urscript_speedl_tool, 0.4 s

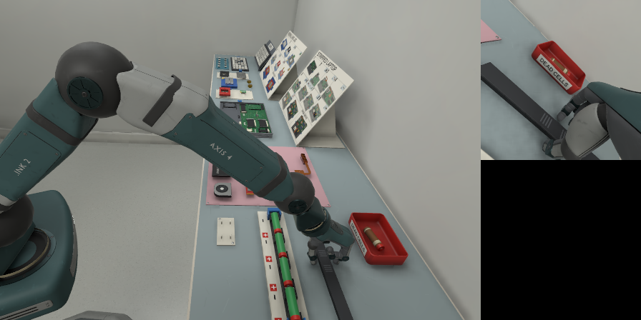R 231 540 424, 0 100 -1, 100 0 6, 22, tips 15 21 124, 15 73 125, 7 44 74. Base. Camera 555, 4 55 83, 100 -7 0

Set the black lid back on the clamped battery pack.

speedl(in_tool([0.000, 0.000, 0.000, 0.00, 0.00, 0.00]), a=5)
rq_move(217)
set_thumb([0.000, 0.005, 0.000])
set_index([0.000, -0.013, 0.000])
set_middle([0.000, 0.000, 0.000])
set_base([0.000, 0.000, 0.000])
